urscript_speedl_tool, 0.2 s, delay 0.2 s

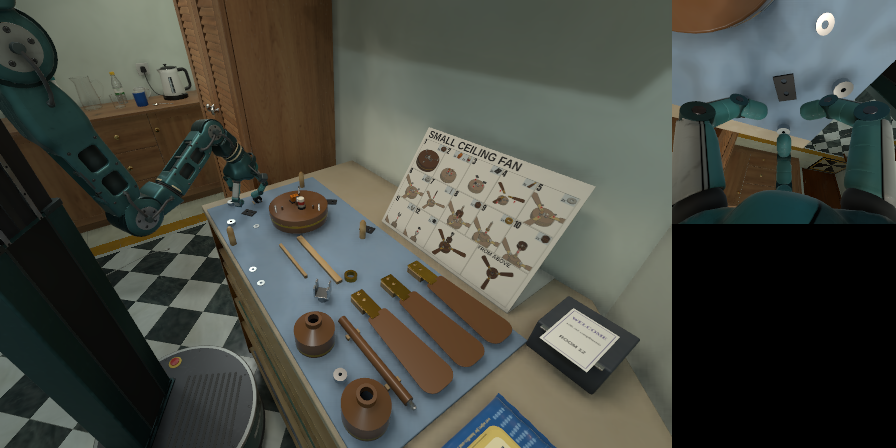R -299 508 858, -12 99 11, -90 -6 -43, 42, tips 0 -29 137, 25 14 136, -25 15 136. Base. Camera 566, -1 58 81, 100 2 0

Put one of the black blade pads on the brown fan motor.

speedl(in_tool([0.005, 0.002, 0.027, 0.03, 0.14, -0.18]), a=5)
rq_move(183)
set_thumb([0.000, 0.000, 0.000])
set_index([0.000, 0.000, 0.000])
set_middle([0.000, 0.000, 0.000])
set_base([0.000, 0.000, 0.00])
